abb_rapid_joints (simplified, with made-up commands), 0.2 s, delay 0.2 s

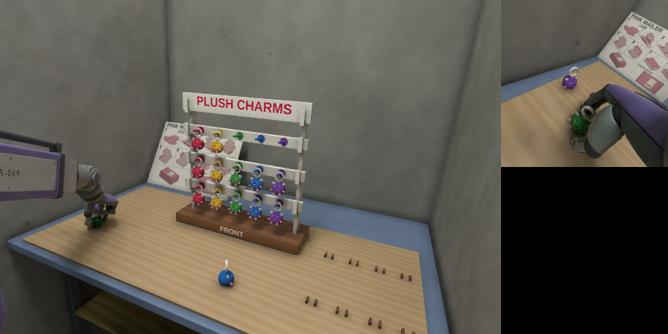R joints -31 69 54 6 -31 11, 560 355 30, -8 21 -98, 94 34 0, 47, tips 15 16 122, 24 79 123, 6 78 123, -8 30 74, -17 30 64. Torso joints 695. Base. Camera 16 -500 515, 84 46 -30, 49 -87 4
MoveAbsJ [-31.4,69.1,54.5,6.4,-30.7,11.2], v10, fine, tool0;
g_MoveTo 47.4;
Set_thumb [14.9,16.1,121.7];
Set_index [23.8,79.0,122.6];
Set_middle [6.0,78.1,122.7];
Set_ring [-8.3,29.7,73.9];
Set_little [-17.1,30.4,63.9];
Set_torso [694.6];
Set_base [0.0,0.0,0.0];

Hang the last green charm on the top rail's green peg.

MoveAbsJ [-33.0,69.2,51.5,-3.3,-30.7,26.0], v200, fine, tool0;
g_MoveTo 51.4;
Set_thumb [14.9,14.2,121.7];
Set_index [23.8,81.0,122.5];
Set_middle [6.0,81.1,122.7];
Set_ring [-8.3,30.8,76.9];
Set_little [-18.1,32.6,70.2];
Set_base [-0.1,-0.2,0.0];
